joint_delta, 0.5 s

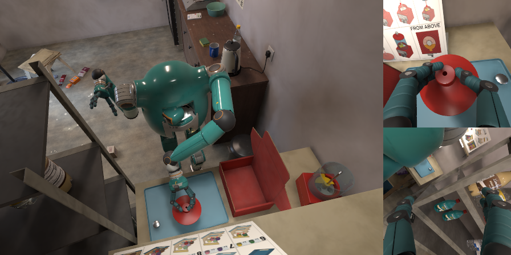R joints -13 5 144 138 147 -115 10, 1 -375 301, 97 5 -23, 22 -47 86, 126, tips 0 -75 146, 12 74 147, -12 74 147. L joints 113 14 -107 89 -134 74 19, 557 -86 129, 80 4 -59, -8 -98 -17, 26, tips 0 22 145, 12 -15 144, -12 -27 147. Torso joints 472. Base. Camera 849 -73 1132, -58 11 -81, 26 97 -6

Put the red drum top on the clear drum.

R500500501499501501500500t500500500i500500500m500500500 L601663541655600560484481t500482494i500506498m500522493 T499 B500500500
